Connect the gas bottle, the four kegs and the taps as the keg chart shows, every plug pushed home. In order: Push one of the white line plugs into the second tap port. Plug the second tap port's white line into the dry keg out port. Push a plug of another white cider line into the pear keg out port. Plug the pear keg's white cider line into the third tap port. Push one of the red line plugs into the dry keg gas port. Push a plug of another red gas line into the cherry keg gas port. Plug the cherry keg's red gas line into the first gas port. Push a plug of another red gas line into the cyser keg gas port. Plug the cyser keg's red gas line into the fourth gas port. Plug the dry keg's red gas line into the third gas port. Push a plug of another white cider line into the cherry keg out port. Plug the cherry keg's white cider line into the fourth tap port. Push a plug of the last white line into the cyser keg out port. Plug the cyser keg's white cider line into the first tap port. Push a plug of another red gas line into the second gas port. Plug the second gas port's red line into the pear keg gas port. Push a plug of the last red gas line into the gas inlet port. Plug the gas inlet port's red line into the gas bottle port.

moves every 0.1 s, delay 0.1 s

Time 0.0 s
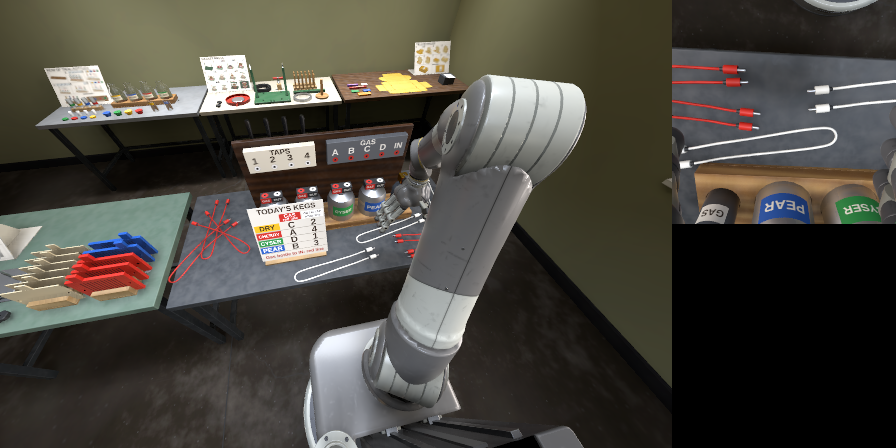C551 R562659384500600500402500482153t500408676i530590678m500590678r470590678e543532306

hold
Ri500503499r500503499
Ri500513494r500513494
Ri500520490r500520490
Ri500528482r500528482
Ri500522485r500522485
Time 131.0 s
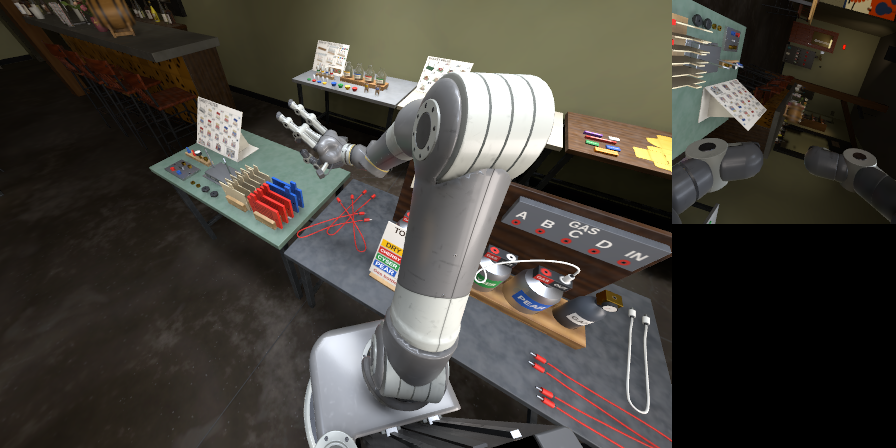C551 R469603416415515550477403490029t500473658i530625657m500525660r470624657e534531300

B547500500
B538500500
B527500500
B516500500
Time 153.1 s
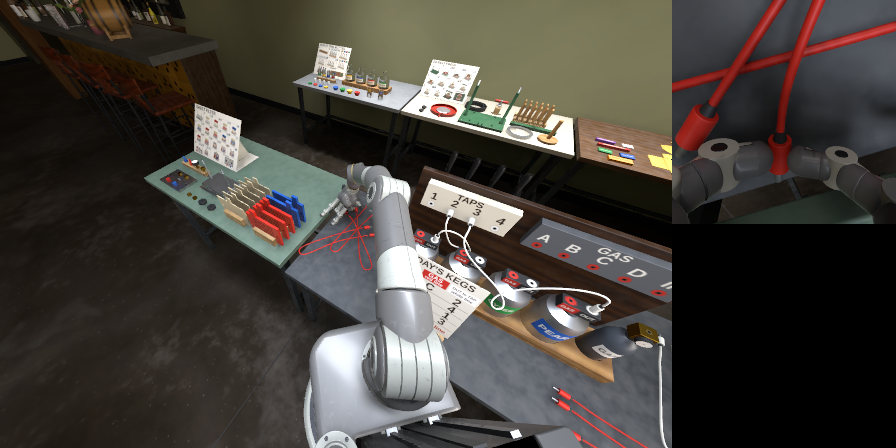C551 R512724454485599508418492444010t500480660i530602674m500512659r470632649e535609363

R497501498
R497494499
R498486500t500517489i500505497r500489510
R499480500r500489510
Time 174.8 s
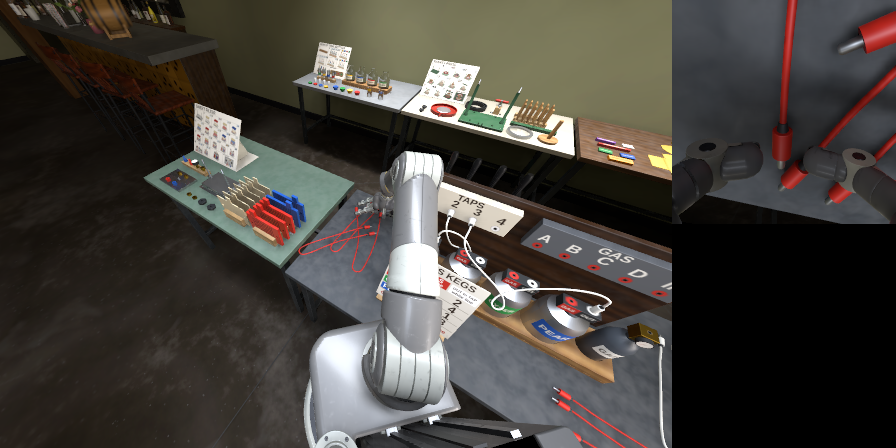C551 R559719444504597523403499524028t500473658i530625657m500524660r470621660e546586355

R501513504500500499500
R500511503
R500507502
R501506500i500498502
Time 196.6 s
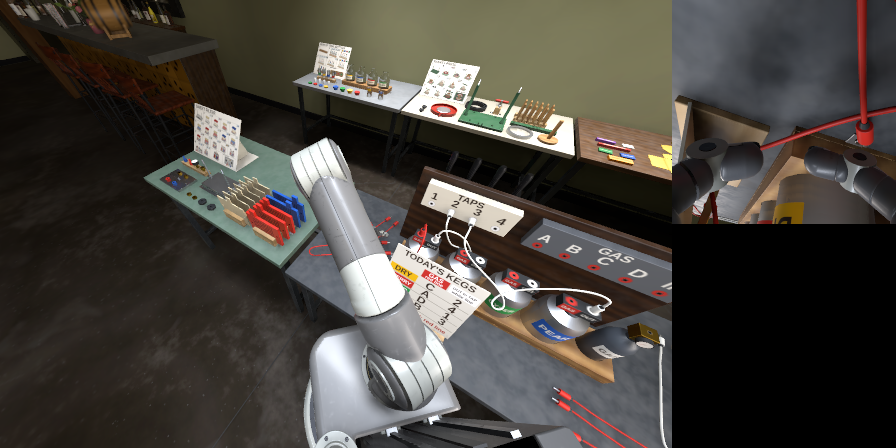C551 R543709376546586476529511595029t500473658i530625657m500525660r470625657e490570339

R511510526511483499500
R511510524511484499500
R507507515507490499500
R501503505
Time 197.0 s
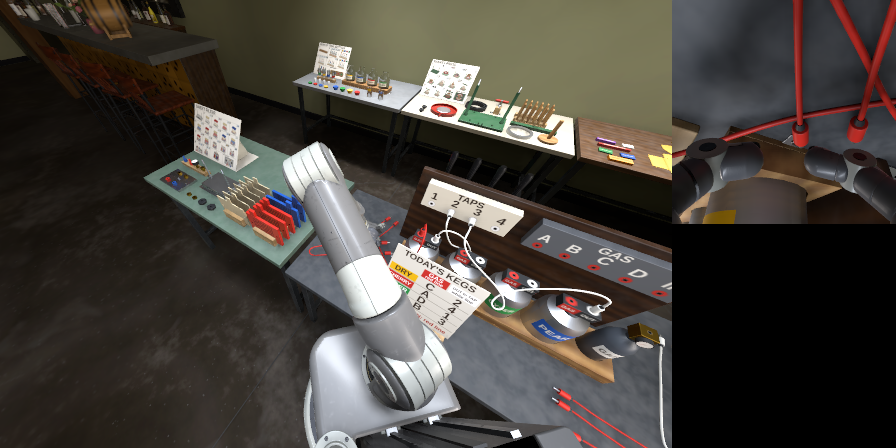C551 R547713385550587497510498600029t500473658i530625657m500525660r470625657e488571338

R500501501501499500500
R501500500
hold
hold
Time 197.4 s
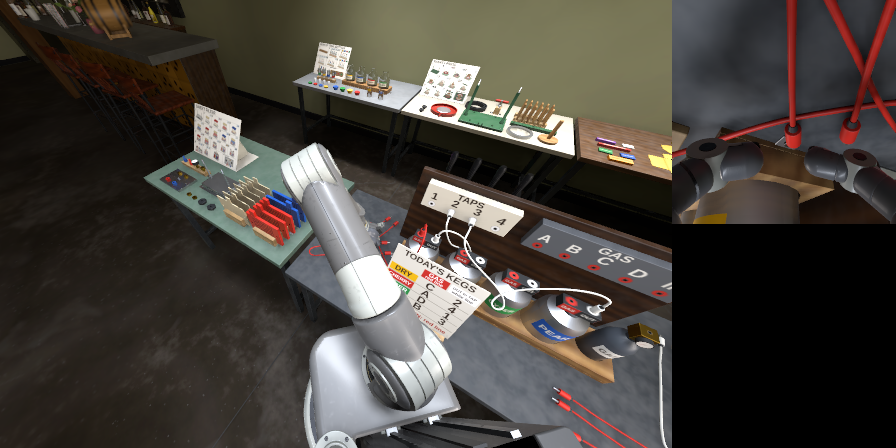C551 R547713386550587499508497600029t500473658i530625657m500525660r470625657e487572338

hold
R507505501501505500500t500499500m500501500
R514510503502510500500
R517512504502512499500
R516511503502511499500
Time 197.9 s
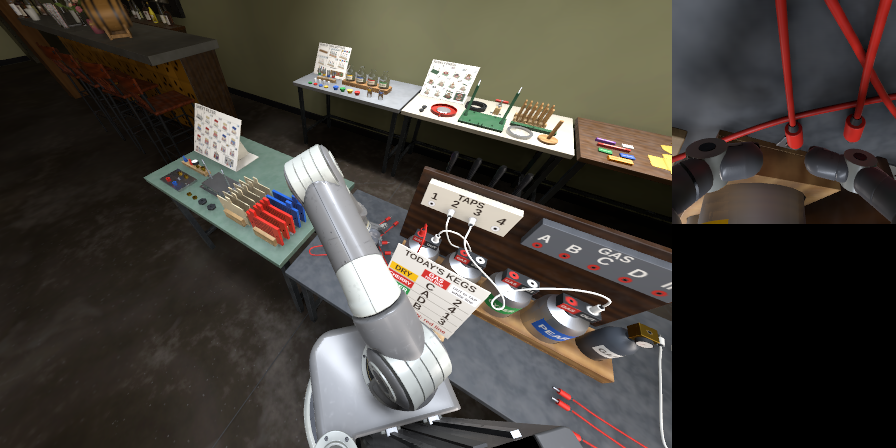C551 R551716387550587496518495598030t500472658i530625657m500525660r470625657e489576342

R516511502502508500500
R516511502501505500500
R511511501
R505511500
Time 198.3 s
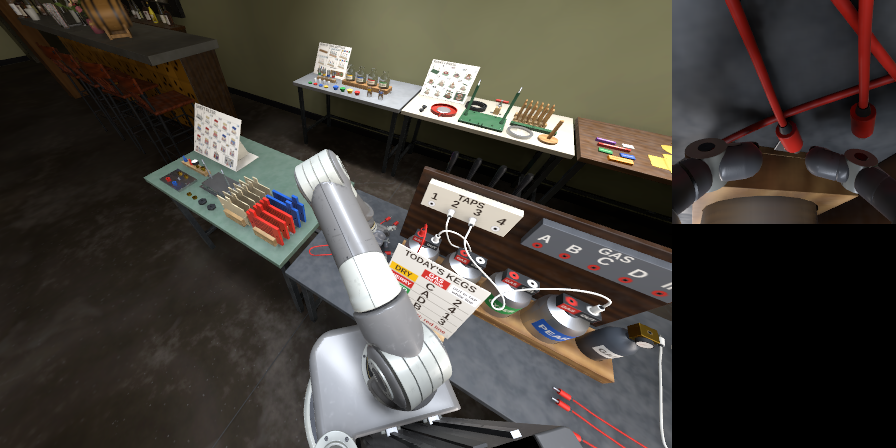C551 R557721388550586492528493596030t500472658i530625657m500526660r470625657e492580345

R501507500
R500503499
R499501494
R499500488
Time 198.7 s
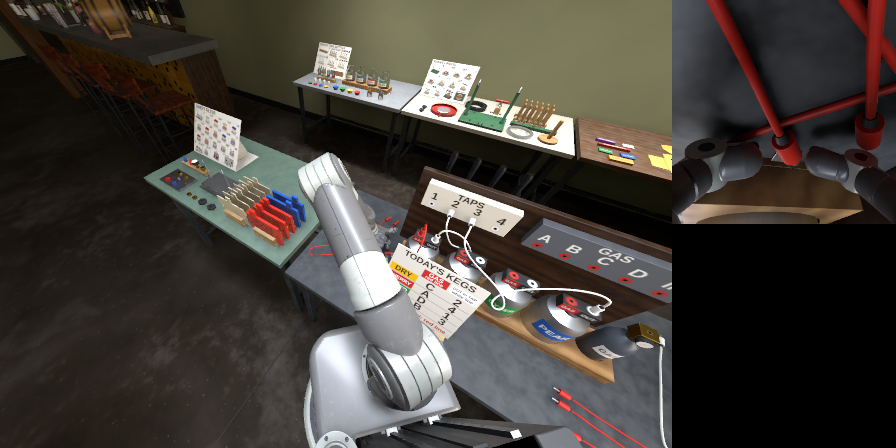C551 R559724387550586492528493596030t500472658i530625657m500526660r470625657e493583347

R498500486
R498501488
R500503494
R501505501
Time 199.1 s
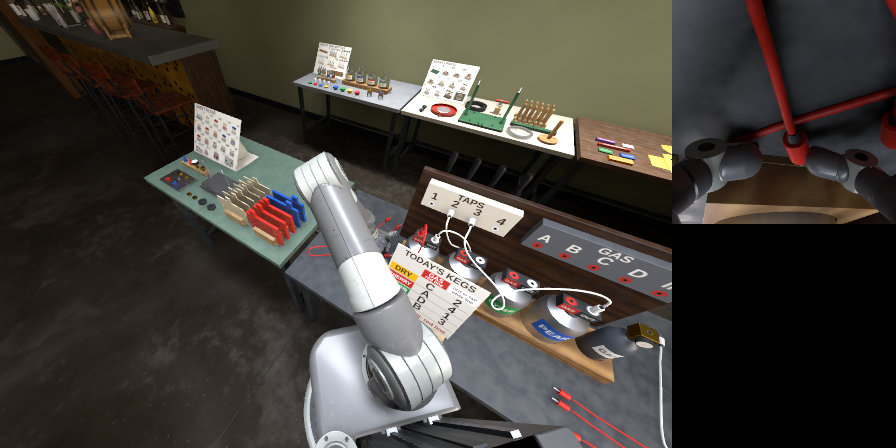C551 R558724382550586492528493596030t500472658i530625657m500526660r470625657e491582346

R501506502
R501508502m500496501
R500508502m500495500
R500508502
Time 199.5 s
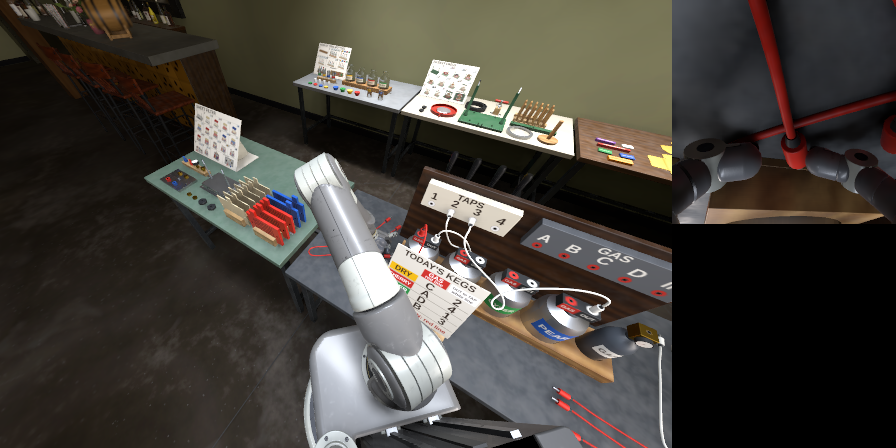C551 R558725383550586492528493596030t500472656i530625656m500525660r470625657e491583347

Rt500499502m500495500
Ri500499501m500495500
R500508503m500495500
Rm500495500
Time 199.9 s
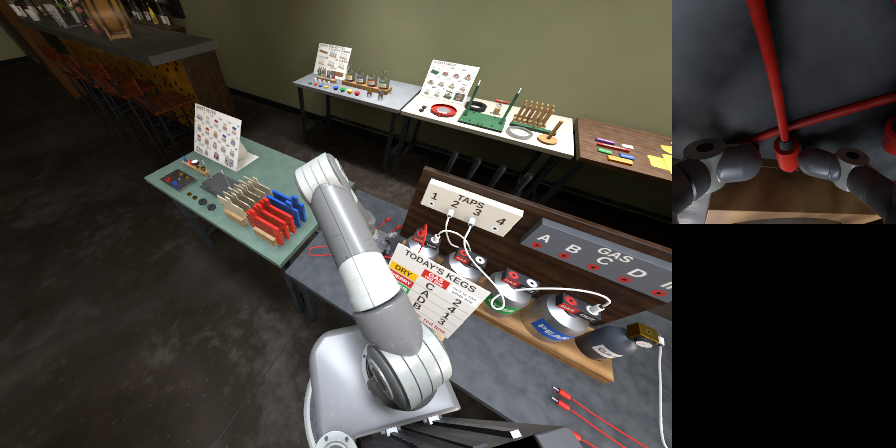C551 R558725383549587492528493596024t500472655i530626656m500519660r470625657e491582347

R500508502t500503501i500497502m500495497r500498502
Rt500509499i500494505m500488493r500493506
Rt500514496i500492507m500481488r500493506
R500507503t500515496i500493506m500482489r500492506
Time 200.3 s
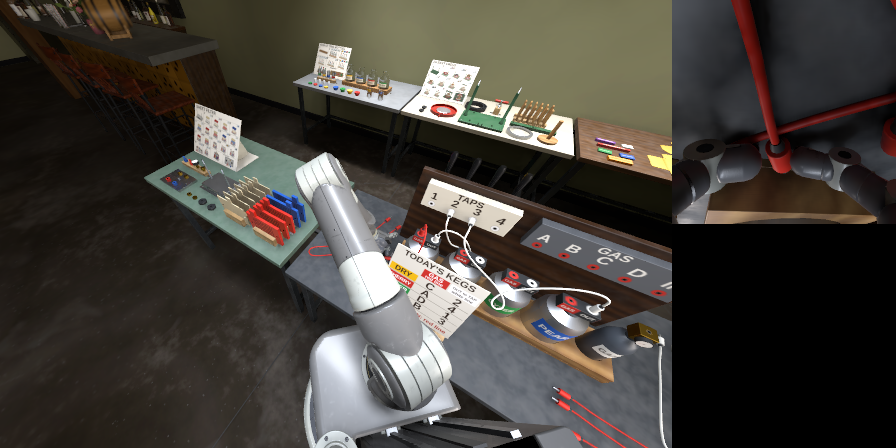C551 R558726383549587492528493596013t500474655i530626655m500511656r470621660e491582347

R500503502t500514496i500493506m500483491r500492506
R500498502t500515496i500493506r500492506
R500492501t500515495i500493506m500482490r500492505
R501485500t500516493i500492506m500480488r500492505
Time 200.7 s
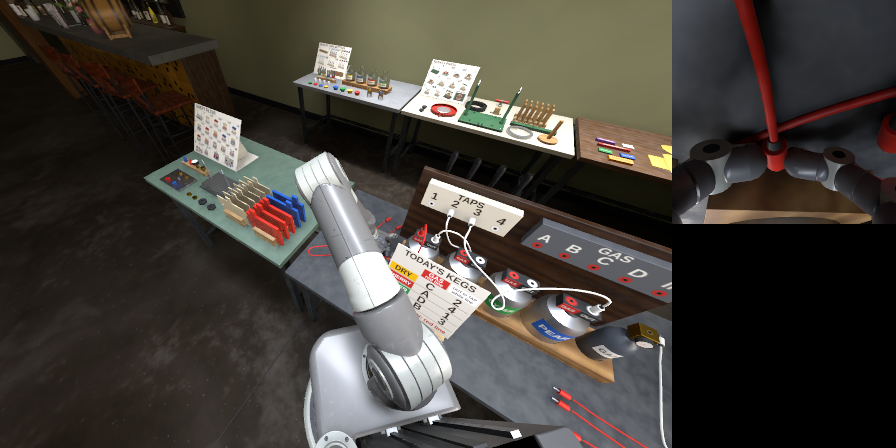C551 R558724383549587492528492596011t500477657i530622659m500511658r470612667e491581345

R501479500i500492506m500478487r500492505
R500477500t500516492i500492506r500492505
R500478500i500492505r500492505
R500482499i500492505m500477485r500494503
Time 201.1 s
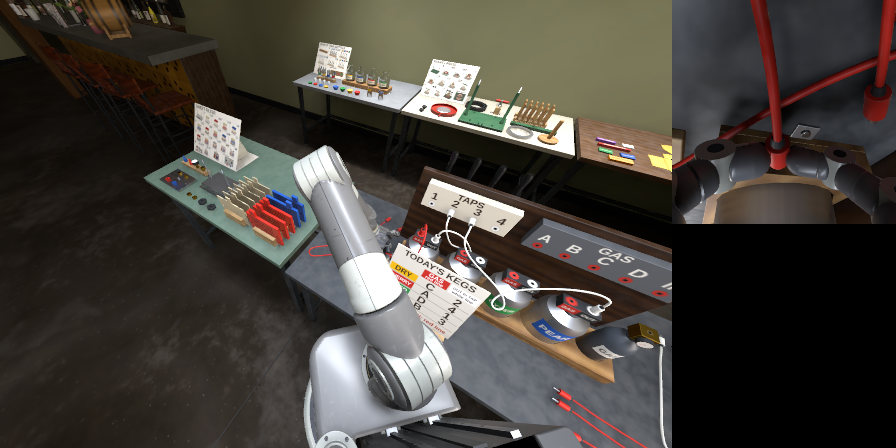C551 R558715383550586492528492596010t500478658i530613666m500512660r470602673e492573341

R500490500i500492505
Ri500492505
Ri500492505r500498501
Ri500491504r500497501
